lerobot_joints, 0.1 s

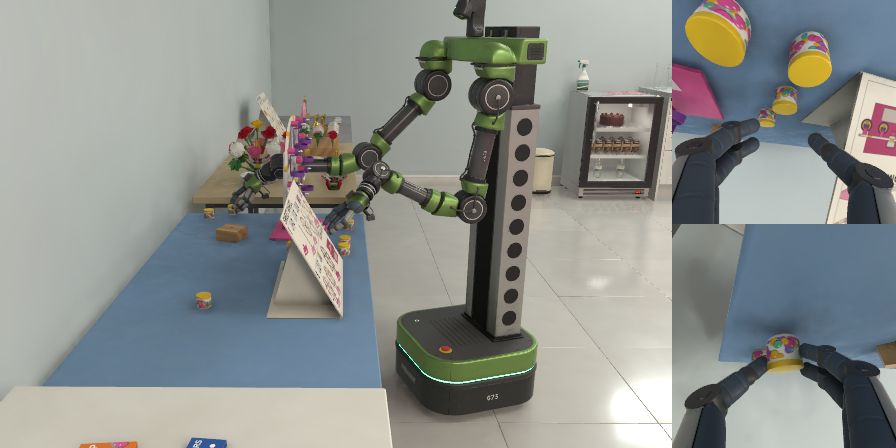R joints 5 38 54 -36 -42 -77, 863 -299 45, 71 21 -67, -28 96 0, 31, tips 0 -24 145, 12 24 146, -12 24 146. L joints -9 2 115 -44 -76 -74, 626 213 89, 74 -8 -67, 11 99 0, 52, tips 0 35 146, 12 -34 146, -12 -34 147. Torso joints 470. Base. Camera 1198 2136 706, -28 -92 -29, -96 29 0
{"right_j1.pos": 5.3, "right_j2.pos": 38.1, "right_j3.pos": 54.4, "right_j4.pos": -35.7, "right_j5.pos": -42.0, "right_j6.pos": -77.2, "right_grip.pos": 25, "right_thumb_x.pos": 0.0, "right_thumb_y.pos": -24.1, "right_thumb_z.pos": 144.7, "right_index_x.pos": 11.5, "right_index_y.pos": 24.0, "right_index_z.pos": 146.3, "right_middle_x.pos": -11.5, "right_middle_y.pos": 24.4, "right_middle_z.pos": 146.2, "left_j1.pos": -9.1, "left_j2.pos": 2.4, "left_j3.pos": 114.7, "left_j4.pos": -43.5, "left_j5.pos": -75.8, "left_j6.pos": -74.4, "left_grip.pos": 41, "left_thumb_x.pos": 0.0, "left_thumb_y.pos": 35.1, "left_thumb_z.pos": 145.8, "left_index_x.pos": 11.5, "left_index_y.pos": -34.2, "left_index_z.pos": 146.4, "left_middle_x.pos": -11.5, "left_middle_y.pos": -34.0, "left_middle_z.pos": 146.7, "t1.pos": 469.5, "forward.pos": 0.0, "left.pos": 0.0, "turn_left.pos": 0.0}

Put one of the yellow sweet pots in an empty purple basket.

{"right_j1.pos": 5.3, "right_j2.pos": 38.1, "right_j3.pos": 54.3, "right_j4.pos": -35.7, "right_j5.pos": -42.0, "right_j6.pos": -77.2, "right_grip.pos": 13, "right_thumb_x.pos": 0.0, "right_thumb_y.pos": -13.6, "right_thumb_z.pos": 141.7, "right_index_x.pos": 11.5, "right_index_y.pos": 14.8, "right_index_z.pos": 143.6, "right_middle_x.pos": -11.5, "right_middle_y.pos": 15.4, "right_middle_z.pos": 144.2, "left_j1.pos": -8.9, "left_j2.pos": 3.4, "left_j3.pos": 107.9, "left_j4.pos": -44.7, "left_j5.pos": -71.4, "left_j6.pos": -70.2, "left_grip.pos": 42, "left_thumb_x.pos": 0.0, "left_thumb_y.pos": 35.0, "left_thumb_z.pos": 145.9, "left_index_x.pos": 11.5, "left_index_y.pos": -33.9, "left_index_z.pos": 147.1, "left_middle_x.pos": -11.5, "left_middle_y.pos": -34.3, "left_middle_z.pos": 146.9, "t1.pos": 469.5, "forward.pos": -0.1, "left.pos": -0.1, "turn_left.pos": 0.0}
